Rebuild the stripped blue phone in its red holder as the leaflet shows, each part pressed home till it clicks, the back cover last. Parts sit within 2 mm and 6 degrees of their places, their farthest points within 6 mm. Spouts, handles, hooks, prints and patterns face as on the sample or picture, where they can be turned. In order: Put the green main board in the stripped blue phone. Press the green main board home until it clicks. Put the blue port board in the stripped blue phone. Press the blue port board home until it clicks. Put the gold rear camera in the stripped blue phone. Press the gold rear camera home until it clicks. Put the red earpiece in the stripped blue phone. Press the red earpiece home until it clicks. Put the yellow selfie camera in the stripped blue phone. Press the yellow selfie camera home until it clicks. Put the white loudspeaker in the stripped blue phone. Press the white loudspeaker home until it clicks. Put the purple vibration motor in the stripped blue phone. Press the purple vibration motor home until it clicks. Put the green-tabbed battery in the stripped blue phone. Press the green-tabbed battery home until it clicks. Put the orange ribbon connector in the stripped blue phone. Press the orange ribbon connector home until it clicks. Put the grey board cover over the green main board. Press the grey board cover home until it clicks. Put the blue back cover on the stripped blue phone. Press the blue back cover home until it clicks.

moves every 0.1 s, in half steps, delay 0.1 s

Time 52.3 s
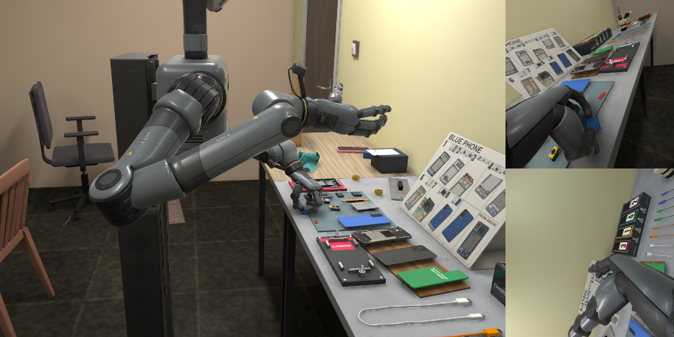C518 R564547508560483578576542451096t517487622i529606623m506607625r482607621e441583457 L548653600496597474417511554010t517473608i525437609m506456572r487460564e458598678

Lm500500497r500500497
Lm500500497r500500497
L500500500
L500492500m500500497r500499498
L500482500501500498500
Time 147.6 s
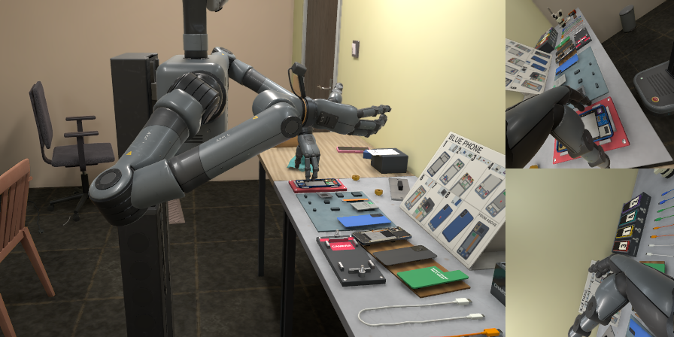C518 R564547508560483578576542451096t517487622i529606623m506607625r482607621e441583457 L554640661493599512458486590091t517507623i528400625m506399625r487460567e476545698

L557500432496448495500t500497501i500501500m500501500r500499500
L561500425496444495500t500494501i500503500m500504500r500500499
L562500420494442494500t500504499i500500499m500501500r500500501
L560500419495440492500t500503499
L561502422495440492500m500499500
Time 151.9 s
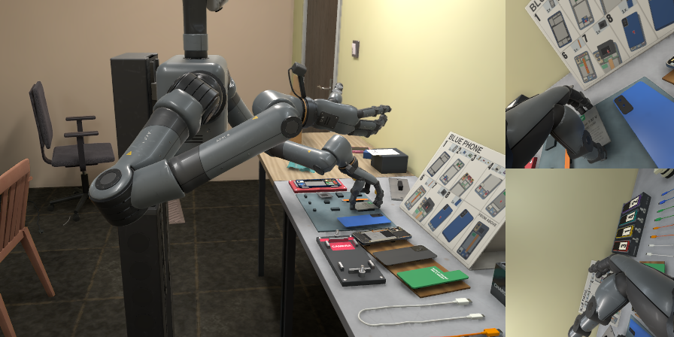C518 R564547508560483578576542451096t517487622i529606623m506607625r482607621e441583457 L597648607501600500404501473072t517498624i527411625m506410625r487460560e504603660

L499482502
L495476509r500499498
L488476521500502500500
L476478540500504500500
L465480554500504500500r500498499e459482553
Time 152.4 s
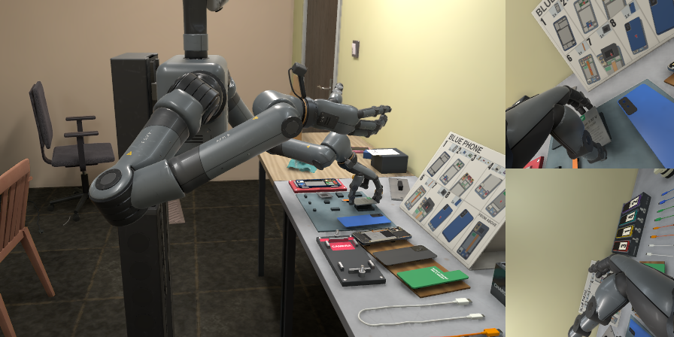C518 R564547508560483578576542451096t517487622i529606623m506607625r482607621e441583457 L595643610501600500403501474072t517499624i527411625m506410625r487459557e501602665

L456486569500504500500e446476563
L451490578500506500500e433470565
L449494581500506500500e428464562
L450496580500506500500
L449500581500506500500
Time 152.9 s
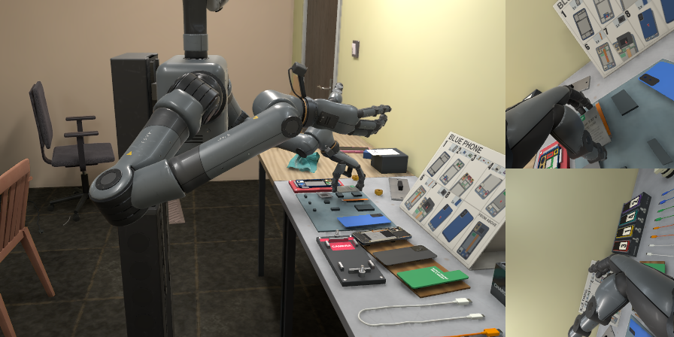C518 R564547508560483578576542451096t517487622i529606623m506607625r482607621e441583457 L582640630502600500402502479072t517499624i527411625m506410625r486457556e483593682

L451502582500506500500
L449504581500506500500
L450506580500506500500
L454508573502506501500e443434529
L461510561e457442521
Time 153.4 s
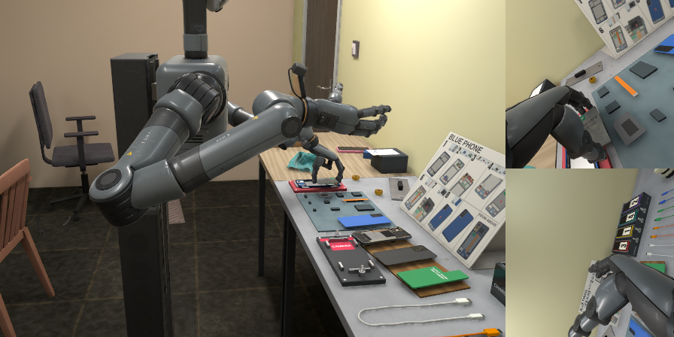C518 R564547508560483578576542451096t517487622i529606623m506607625r482607621e441583457 L569641652502600500401502485072t517499624i527411625m506410625r486457556e464576692

L473512545500502500500e471464510
L485512526500502500500e482484503
L495508513e493496500
hold
hold
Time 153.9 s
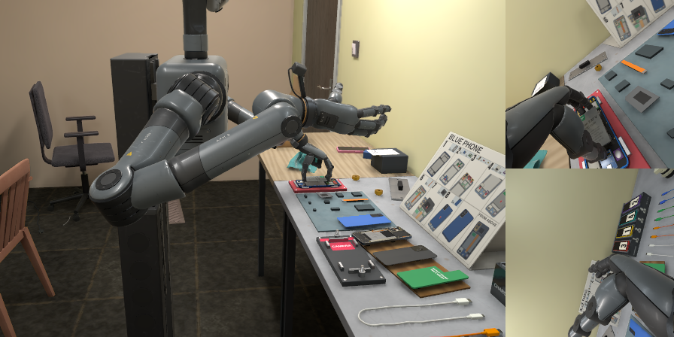C518 R564547508560483578576542451096t517487622i529606623m506607625r482607621e441583457 L563644660502600500401502488072t517499624i527411625m506410625r486457556e459571694

L498500499
hold
hold
hold
L502506501501498503500
L503512499
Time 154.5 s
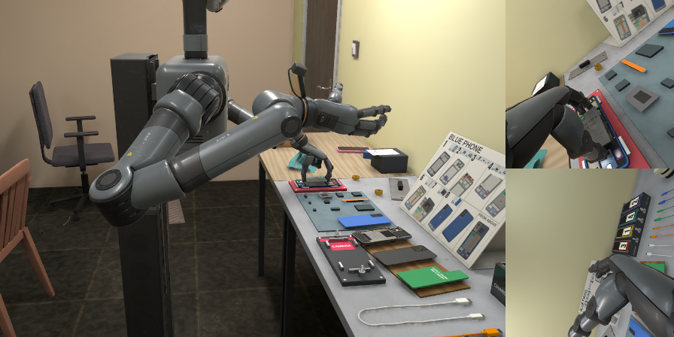C518 R564547508560483578576542451096t517487622i529606623m506607625r482607621e441583457 L563645660501600500401501487072t517499624i527411625m506410625r486457556e460572694

L503512499502500501500
L502508501
hold
hold
hold
hold
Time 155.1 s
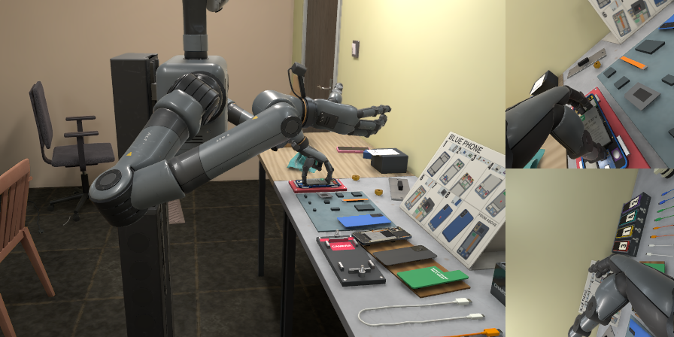C518 R564547508560483578576542451096t517487622i529606623m506607625r482607621e441583457 L564646660500600501401500487072t517499624i527411625m506410625r486457556e460573693

hold
Lt500493501i500503500m500503500
Lt500501500i500501500m500501500
Li500499500m500499500
Lt500501500i500498500m500498500
Lt500501500i500497500m500497500
Lt500502500i500497500m500496500
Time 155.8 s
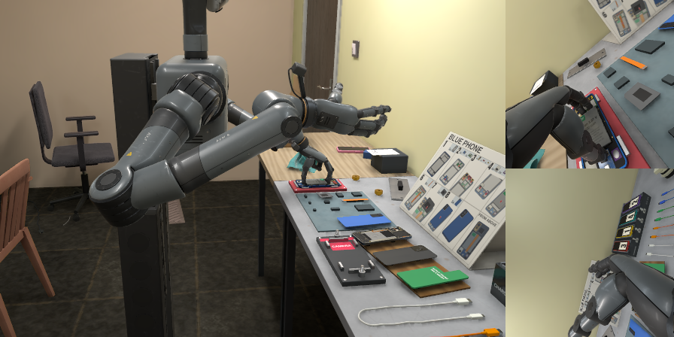C518 R564547508560483578576542451096t517487622i529606623m506607625r482607621e441583457 L564646660500600501401501487076t516501624i528409625m506409625r486457556e460573693

Lt500506500i501493500m500492500r500502504
Lt501507500m500494500r500503506
Lt501506499r500502507
Lm500496499r500501506
Lt500498500r500500504
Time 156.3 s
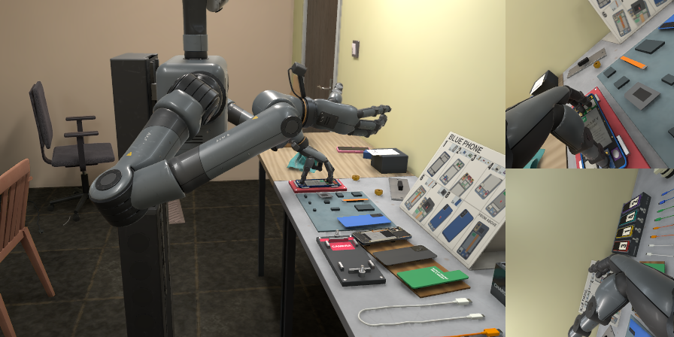C518 R564547508560483578576542451096t517487622i529606623m506607625r482607621e441583457 L564646660500600501401500487089t517508623i528402625m506404625r487460563e460573693

Lt500497500m500496499r500500503
L500498500m500496500
hold
L500496500m500499500
L500490500m500502500
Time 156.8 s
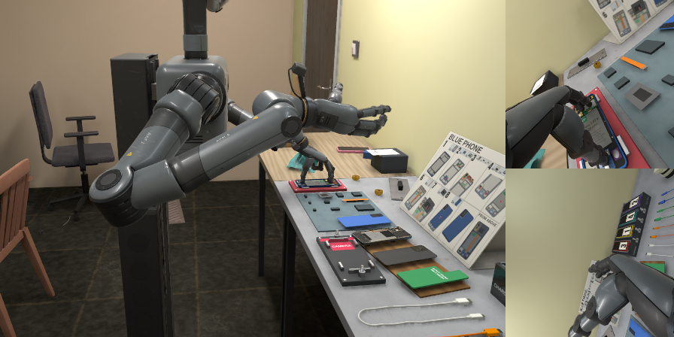C518 R564547508560483578576542451096t517487622i529606623m506607625r482607621e441583457 L564646660500600501401500487088t517505623i528402625m506399624r487460566e460573693

L497486501499500502500
L491484499500500504500
L479484499498498508500
L468484499497498512500
L459488499498500515500
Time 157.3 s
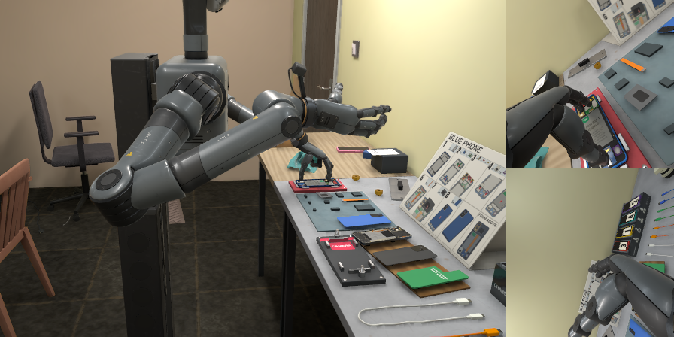C518 R564547508560483578576542451096t517487622i529606623m506607625r482607621e441583457 L560642660496600500401496486087t517505623i528402625m506401624r487460566e459566695

L456494499497502517500
L463498499496500514500
L475500499497500510500
L486500501
L495500501501500503500
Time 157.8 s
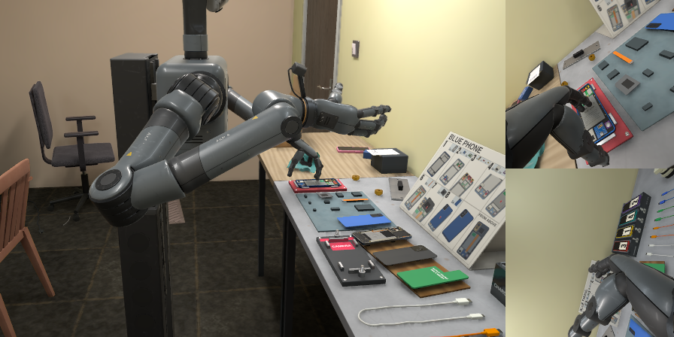C518 R564547508560483578576542451096t517487622i529606623m506607625r482607621e441583457 L551641660484599497402484487087t517505623i528402625m506401624r487460566e458558696

hold
hold
hold
hold
L498506499
L497514501
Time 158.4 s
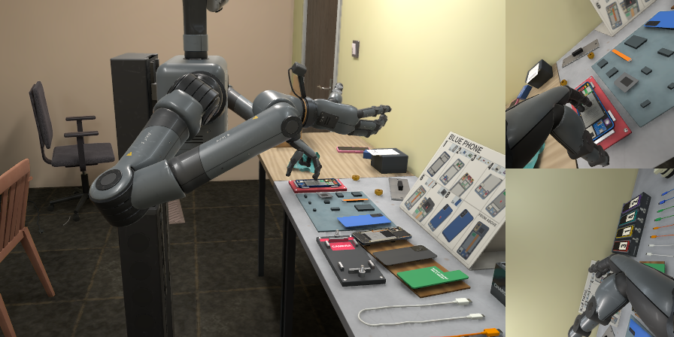C518 R564547508560483578576542451096t517487622i529606623m506607625r482607621e441583457 L550641660484599498402483487087t517505623i528402625m506401624r487460566e458558696

L497514501
L500512500
L500516500
L500520500
L497528501m500498501
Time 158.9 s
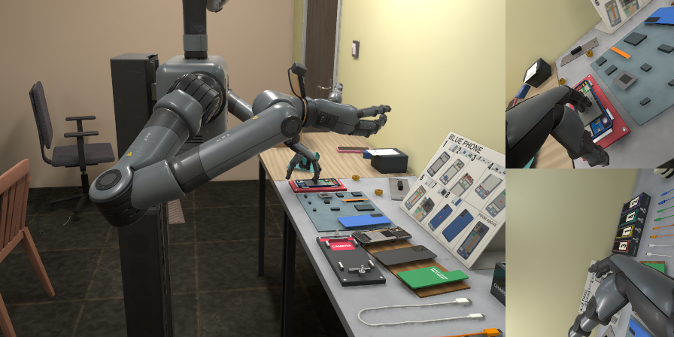C518 R564547508560483578576542451096t517487622i529606623m506607625r482607621e441583457 L550644660485599498402485487086t517505623i528402625m506403624r487460566e457562696

L496532500
L495534501m500496501
L495536501498500508500
Li500498500m500495502
L496532502m500494502
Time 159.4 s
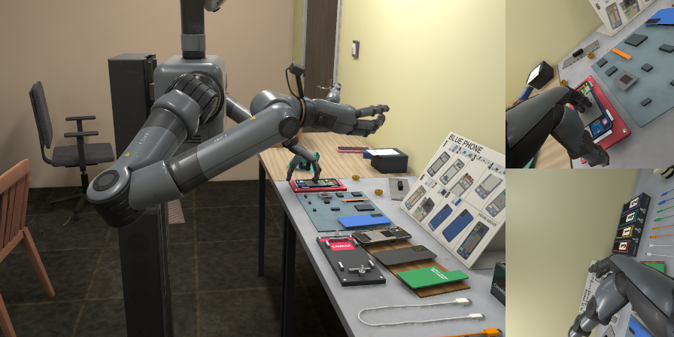C518 R563546508560483578576542451096t517487622i529606623m506607625r482607621e441583457 L551645660490599499401490487085t517505623i528403625m506405624r487460566e455565695

L496520502i500497499m500493502e517488506
L495506501m500492502
L496494502m500492501
L496482502i500501500m500491501
L499474502
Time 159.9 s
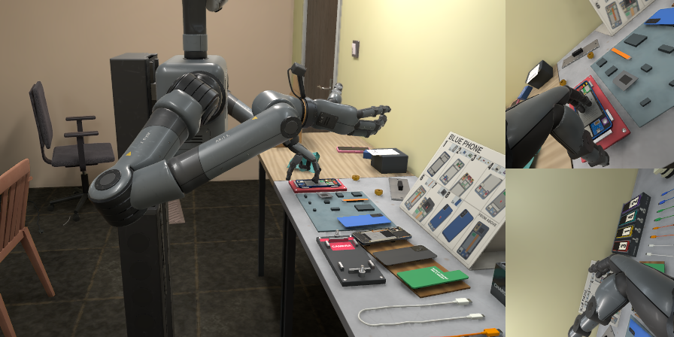C518 R564547508560483578576542451096t517487622i529606623m506607625r482607621e441583457 L550644660486599498402486486089t517505623i528400624m506399625r487460566e457559696

L500470500m500502499
L498482499m500505499
Lm500505499
R502500501 L499500502
hold
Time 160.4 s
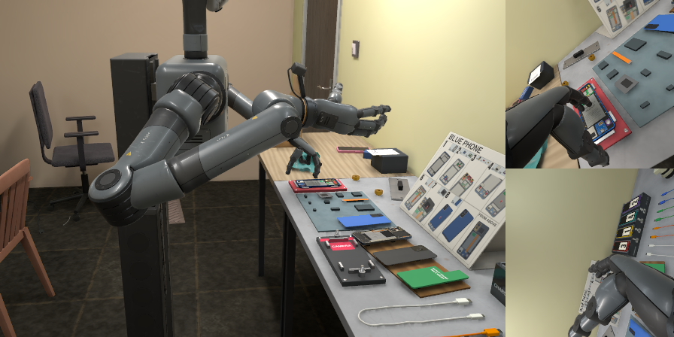C518 R564547508560483578576542451096t517487622i529606623m506607625r482607621e441583457 L550639660484599498402484487088t517505623i528402624m506401624r487460566e458555697

L500500500
hold
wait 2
Lm500501500
Lt499502500i500498500m500514498
Lt500504499i501495500m500536486
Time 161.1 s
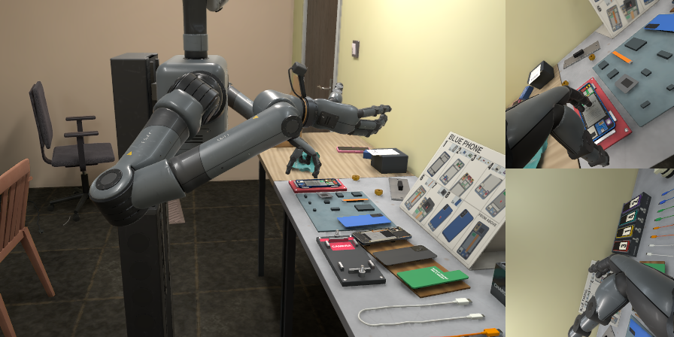C518 R564547508560483578576542451096t517487622i529606623m506607625r482607621e441583457 L550639660484599498402484487086t517506623i528401624m506405624r487460566e458555697

Lt500506499i501494500m500549464
Lt500506499m500536458
Li500498499m500518471
hold
Li500498499m500502493
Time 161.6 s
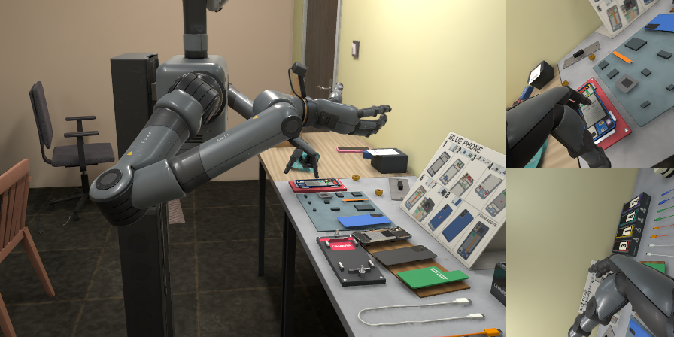C518 R564547508560483578576542451096t517487622i529606623m506607625r482607621e441583457 L550639660484599498402484487070t517513622i529398625m506456580r487460566e458555697

hold
hold
hold
L504500498500502500500t500489502i500503500
L507500492500506500500t500484501i499508500
L514500488501512498500t500484497i499509499
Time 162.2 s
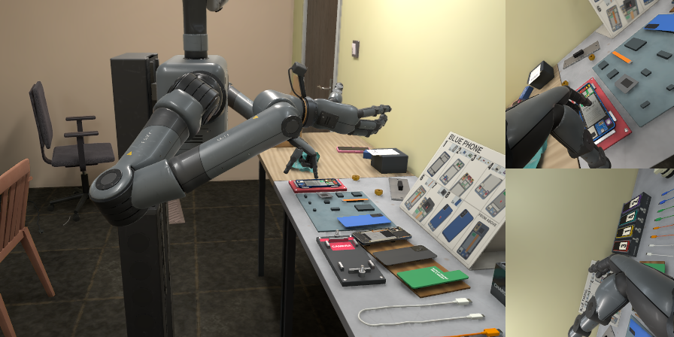C518 R564547508560483578576542451096t517487622i529606623m506607625r482607621e441583457 L550639660484599498402484488061t517507623i528403626m506456575r487460566e459556697

L522500483499518497500t500488492
L526500476499524497500t501488486i500507493
L529498475500526496500t500489487i499510486
L530498474500526496500t500490492i499511485
L530500474499526497500t500490497i500510490
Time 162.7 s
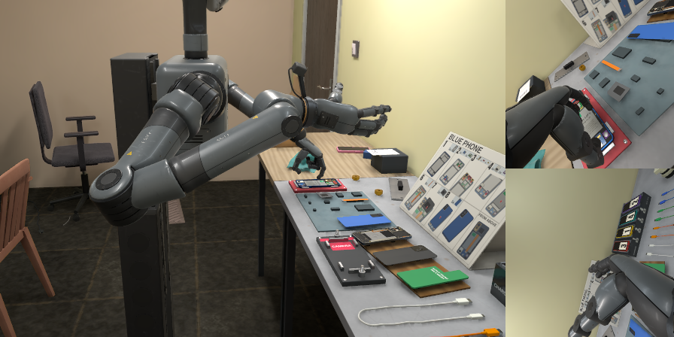C518 R564547508560483578576542451096t517487622i529606623m506607625r482607621e441583457 L557639654487599501401487507031t517485609i527419615m506456575r487460566e465558697

L530500474499528497500t500489499i499511496
L530500474498528496500t500489500i499511500
L530500474498526496500t500494500i499509500
L530498474498526496500t501500499i500503498m500500498r500500499
L530498474498526496500t500507500i500502500m500500499r500500501
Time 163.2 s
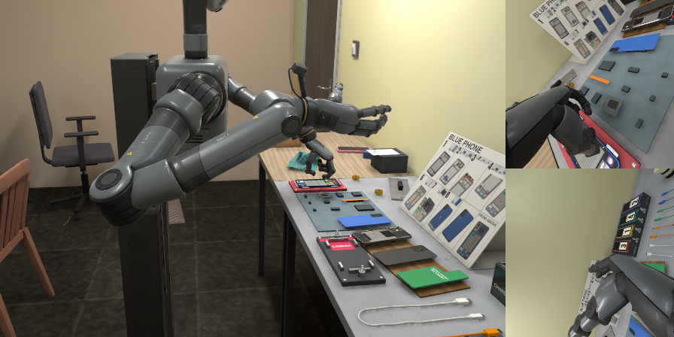C518 R564547508560483578576542451096t517487622i529606623m506607625r482607621e441583457 L565639647490599503406489532010t517471608i526434609m506456575r487460566e474562697

L530500474499526497500t500502500i500503500
L530500476499526497500t500498500m500500501r500500501
L531500475498526496500t500496500
L529502475498526496500i500501500
L529502475498526496500t500492497i499508496m500500498r500500498
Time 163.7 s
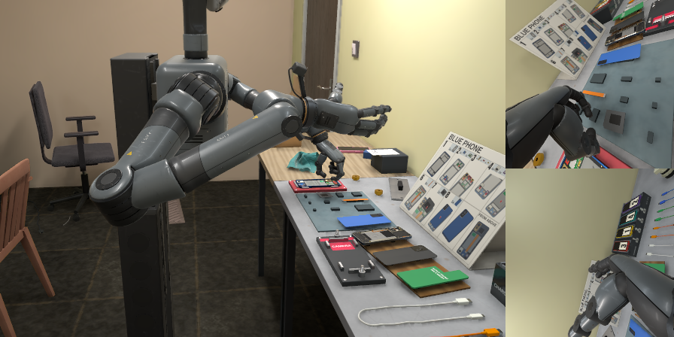C518 R564547508560483578576542451096t517487622i529606623m506607625r482607621e441583457 L573640640494600503417493555009t518472608i525437608m506456575r487460567e483567695

L529504475498526496500t500499500i500500501m500501500r500500499
L530504474499526497500t500498500i500502500m500501500
L530508474498528499500t499502501i500496502m500500501r500500501
L531508475497528498500t500501501
L530512476497526498500
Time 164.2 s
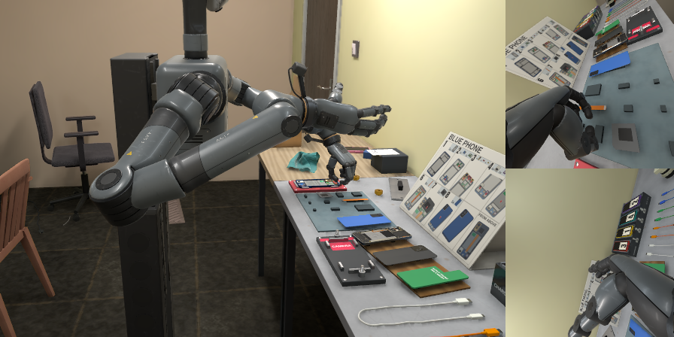C518 R564547508560483578576542451096t517487622i529606623m506607625r482607621e441583457 L582641633496600503434496575005t517469607i525439608m506457575r487460566e493572691

L530514476498526496500
L529516475498526496500
L529516475497526498500
L526518476498524499500
L524520479498520499500
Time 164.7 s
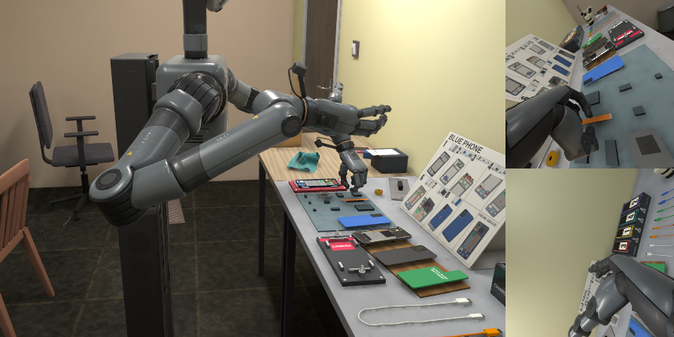C518 R564547508560483578576542451096t517487622i529606623m506607625r482607621e441583457 L590645626499600500454500589006t517470608i525438609m506456575r487460567e504578684

L517518487498514499500
L509514493498508499500
L504506498
L501502498
R498500499 L500500500
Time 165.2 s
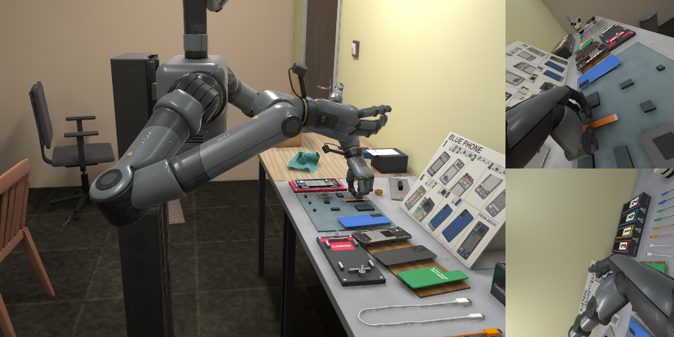C518 R564547508560483578576542451096t517487622i529606623m506607625r482607621e441583457 L593649624500600499463501593006t517470608i525438609m506456575r487460567e508580680

hold
R500500500
hold
hold
L500508500502502501500
L499516502
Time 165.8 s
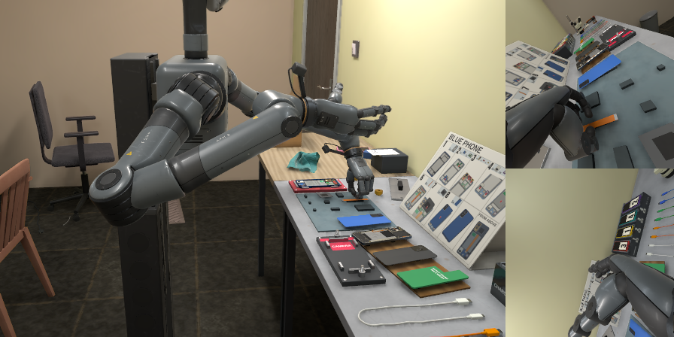C518 R564547508560483578576542451096t517487622i529606623m506607625r482607621e441583457 L593650624499600499463500593006t517470608i525438609m506456575r487460567e508581680

L500514500
L500510500
hold
hold
Lt500496500i500503500
Lt500494500i500505500
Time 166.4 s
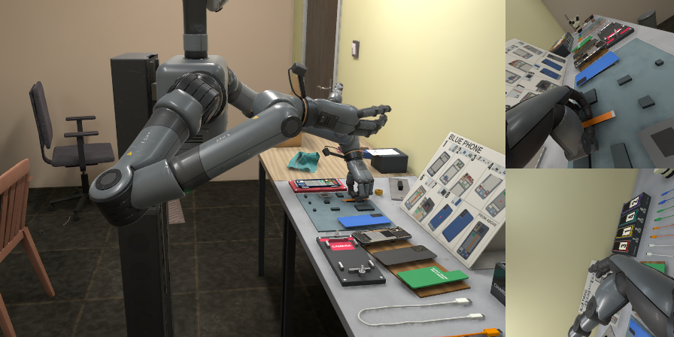C518 R564547508560483578576542451096t517487622i529606623m506607625r482607621e441583457 L593652624499600500463500593006t517470608i525438609m506456575r487460567e508581679

hold
Li500505500
Lt500498500i500505500
Lt500497500i500499500
L499502502t500501499i500501499
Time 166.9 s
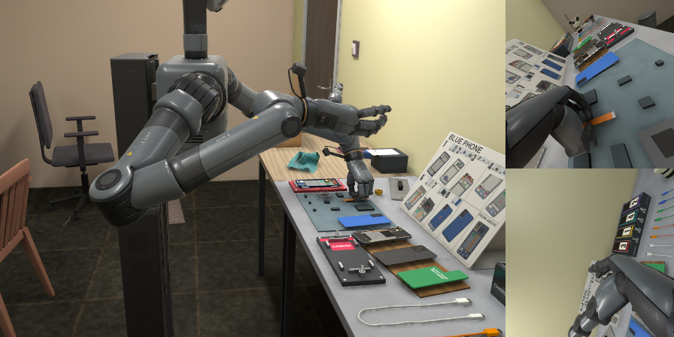C518 R564547508560483578576542451096t517487622i529606623m506607625r482607621e441583457 L593652623499600500463500593000t517464608i525444610m506456575r487460567e508581679

L499502502t500499498i500503498m500500499r500500499
Lt500499498i499505498m500500497r500500497
hold
Lm500500497r500500497
Lt501498499m500500497r500500497
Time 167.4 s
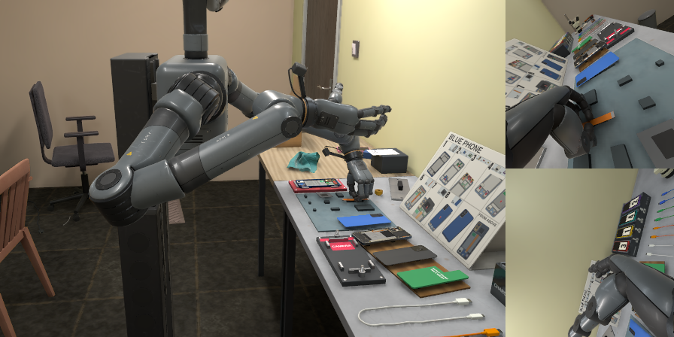C518 R564547508560483578576542451096t517487622i529606623m506607625r482607621e441583457 L593652623499600500463500593000t517464607i525444609m506456572r487460564e508581679

Lt501499500i500502499m500500497r500500497
Lm500500497
Lr500499499
L500496500
L500488500
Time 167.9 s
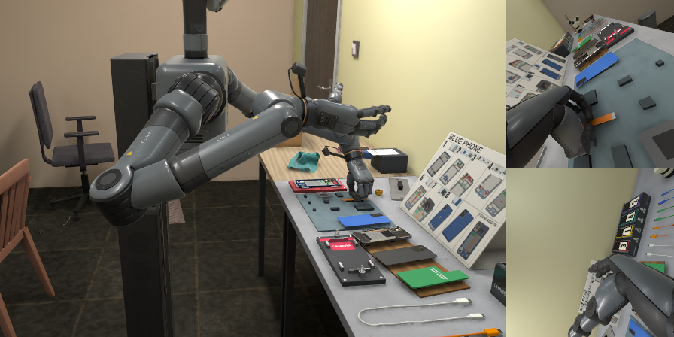C518 R564547508560483578576542451096t517487622i529606623m506607625r482607621e441583457 L593652624499600500463500593000t517464607i525445609m506456568r487459561e508581679

L497478505
L490470513
L476470528
L462474547
L449482565
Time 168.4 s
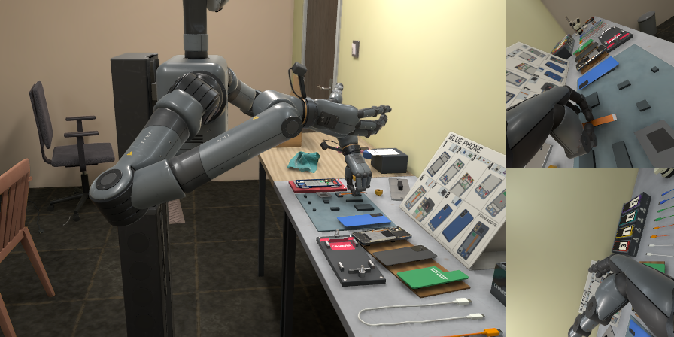C518 R564547508560483578576542451096t517487622i529606623m506607625r482607621e441583457 L590645628499600500463500593000t518464607i525445608m506456568r487459561e502577685

L441488576500500500500e437456544
L435496582e437454539
L434504584t500497499m500500501e436452534
L437510579m500499500
L446512570i500503499r500500499
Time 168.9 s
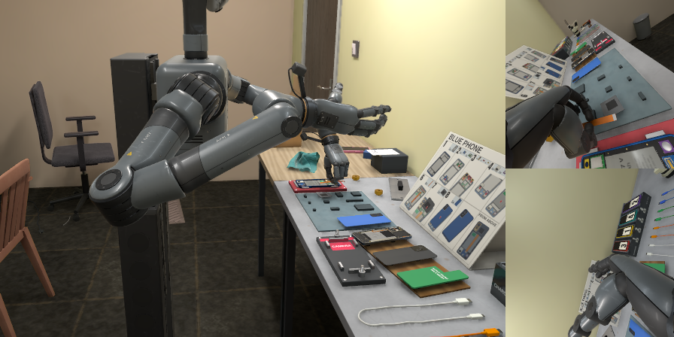C518 R564547508560483578576542451096t517487622i529606623m506607625r482607621e441583457 L573644649500600500463500593000t517464607i525445608m506456568r487459561e485564695

L458514554m500500498
L471516536t500499499i500502499m500500499
L484512519m500501500
Lm500500501r500500501
hold
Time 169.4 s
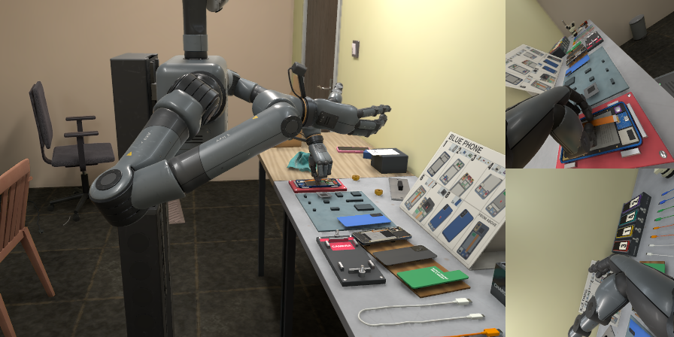C518 R564547508560483578576542451096t517487622i529606623m506607625r482607621e441583457 L564647660499600499463500593000t517464607i525446609m506456567r487459560e480561696

L500500500
hold
hold
L500506500500492507500
L503510499501484514500
L503512499503488511500
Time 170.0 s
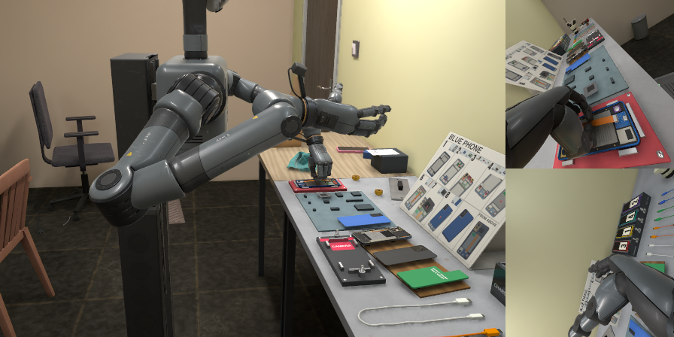C518 R564547508560483578576542451096t517487622i529606623m506607625r482607621e441583457 L564648660494600500458498591000t517464607i525446609m506456568r487459561e481562696

L501512498
L501510498500500500500
L498508499
hold
hold
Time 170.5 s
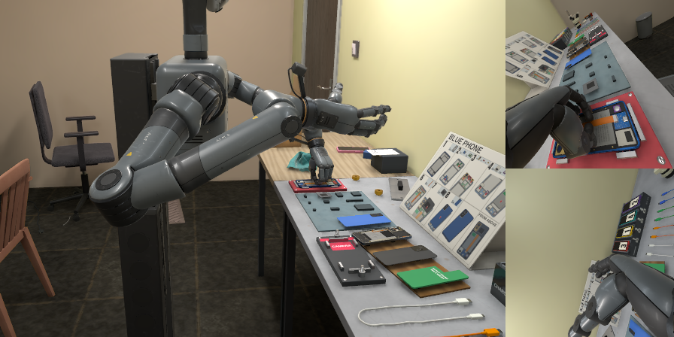C518 R564547508560483578576542451096t517487622i529606623m506607625r482607621e441583457 L564650660492600500456496590000t517464607i525446608m506456568r487459561e482564696

hold
hold
Lt501497499i500502499
Lm500500499r500500499
Li500503499r500500498
Lm500500498r500499498
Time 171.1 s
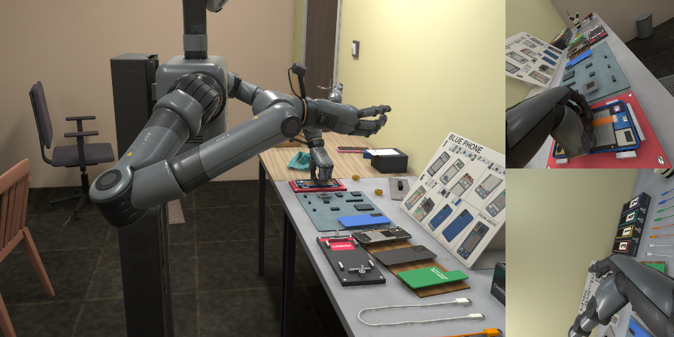C518 R564547508560483578576542451096t517487622i529606623m506607625r482607621e441583457 L564650660492600500456497590000t517464607i525446608m506456567r487459560e482564696

hold
Lt500499499i500500499m500500501r500500501
Lt500503500i500495500m500500506r500501505
Lt500506501i501492501m500501508r500501505
Li501491501m500500506r500501505
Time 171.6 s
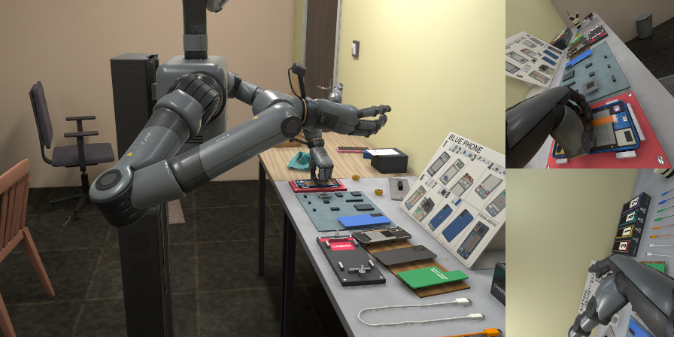C518 R564547508560483578576542451096t517487622i529606623m506607625r482607621e441583457 L564650660492600500456496590000t517466607i525444607m506456571r487459563e482564696

Li501491502m500500504r500501504
Lt500502500i501493501
Lm500500501
hold
L500502500i500497502
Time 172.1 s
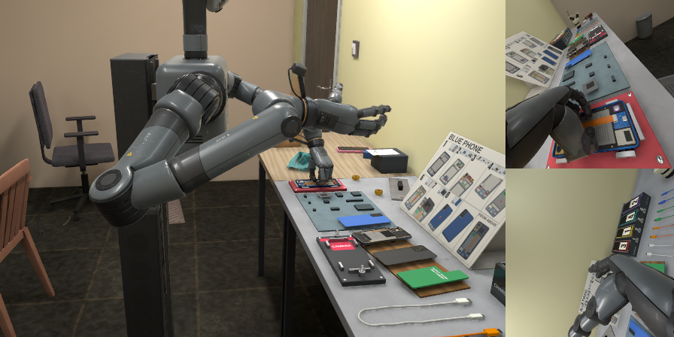C518 R564547508560483578576542451096t517487622i529606623m506607625r482607621e441583457 L564650660492600500456497590008t517470608i526436608m506456575r487460567e482564696

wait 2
Li500498502
hold
L501500498t500503500i500494502
L500492500t500509500i501487501
L500484500t500514501i502480500
L498480499500494500500t500516506i502479505
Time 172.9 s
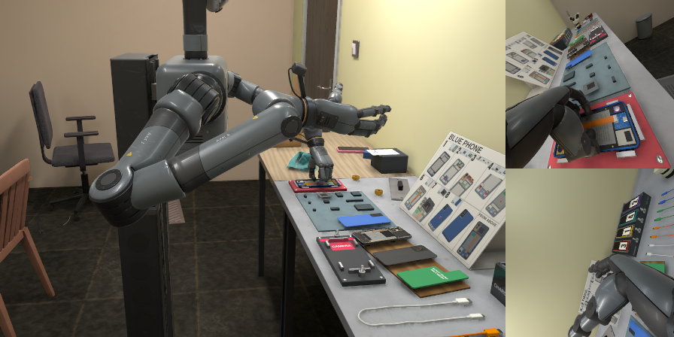C518 R564547508560483578576542451096t517487622i529606623m506607625r482607621e441583457 L564649660492600500456496590022t517479608i527424610m506456575r487460567e481562696

L496478500502488501500t500516512i501485513
L490478501503478502500t500517514i501488514
L488480500503468502500
L486480501503464502500
L486480501503462502500t500502500
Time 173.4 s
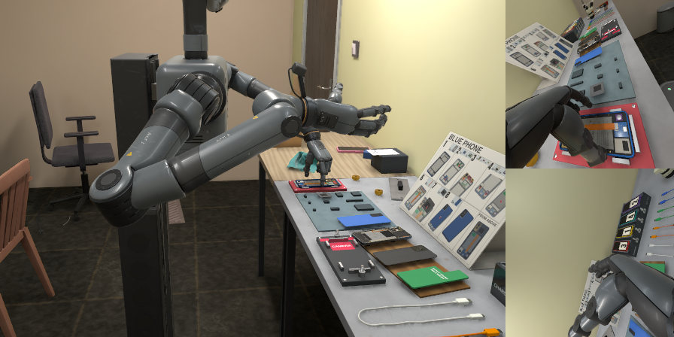C518 R564547508560483578576542451096t517487622i529606623m506607625r482607621e441583457 L562643660490600501437493577054t517500624i528405625m506456575r487460567e477551698

L486488501503462502500t500502500
L486498503503464502500
L486500503502464501500
L486500501501462503500
L486500501502462504500
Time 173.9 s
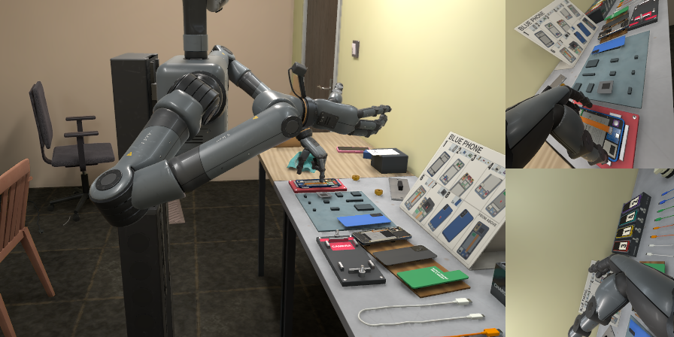C518 R564547508560483578576542451096t517487622i529606623m506607625r482607621e441583457 L558641661488599500414489550055t517502624i528405625m506456575r487460567e474540697

L486500501503462502500
L486500501503462502500
L486500501503462502500
L487500502503462502500
L486500501503462502500
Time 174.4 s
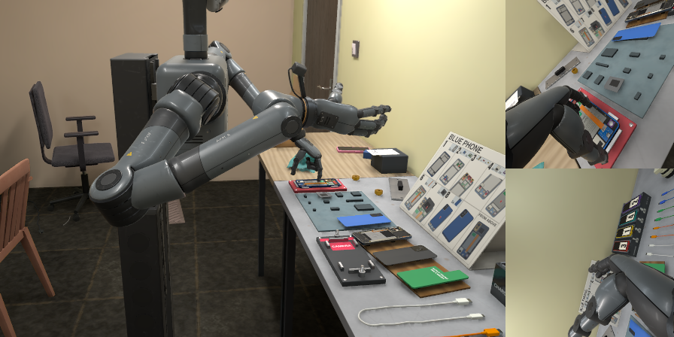C518 R564547508560483578576542451096t517487622i529606623m506607625r482607621e441583457 L553641661485599499402486517055t517502624i528405625m506456575r487460567e470538697

L486500503503462502500
L487500502503464502500e492502502
L490500501502472501500e498506499
L493500500502482501500
hold
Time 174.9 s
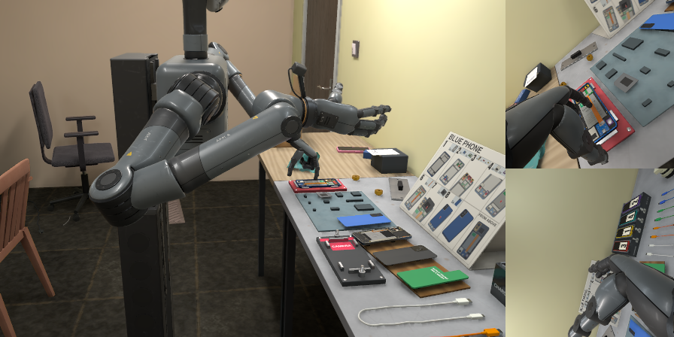C518 R564547508560483578576542451096t517487622i529606623m506607625r482607621e441583457 L550642661484599498402484489055t517502624i528405625m506456575r487460567e468540697

hold
hold
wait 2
L502506501499500502500
L503512499
L501512498
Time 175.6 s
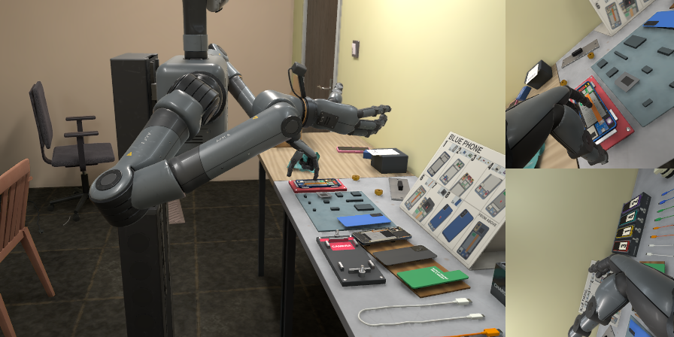C518 R564547508560483578576542451096t517487622i529606623m506607625r482607621e441583457 L551643661484599497402483488055t517502624i528405625m506456575r487460567e468542698

L498512499
L497516501
L500520500
L497526501
L495534501
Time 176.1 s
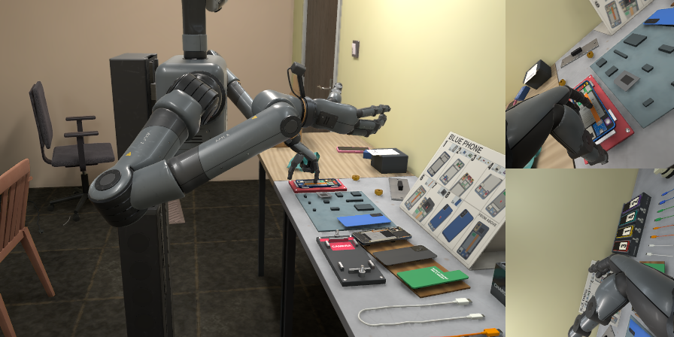C518 R563546508560483578576542451096t517487622i529606623m506607625r482607621e441583457 L551645661487599498402486488054t517502624i528408625m506456575r487460567e466548698

L495536501
Li500496499
R510502503 L493536500i500494499
L493532500
L490520501i501492500
